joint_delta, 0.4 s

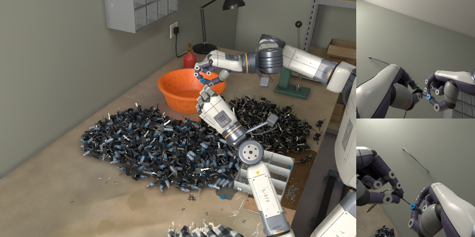R joints 100 22 -75 113 26 -85 65, 589 21 420, 71 2 -70, 67 28 69, 1, tips 18 35 106, 19 57 107, 7 45 63, -10 43 56, -22 42 51. L joints 32 28 -23 125 -9 -20 98, 554 81 423, 54 -83 10, -49 -41 -77, 0, tips 16 -38 124, 17 -52 125, 6 -45 63, -10 -43 56, -22 -42 50. Torso joints 597. Base. Camera 415 992 908, 20 -82 -54, -97 -24 1

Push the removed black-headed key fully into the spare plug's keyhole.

R500500500500500500500499t501507497i501494497m500500500r501500500l501499501 Lt506474488i504526486m500500500r500501500l500500500
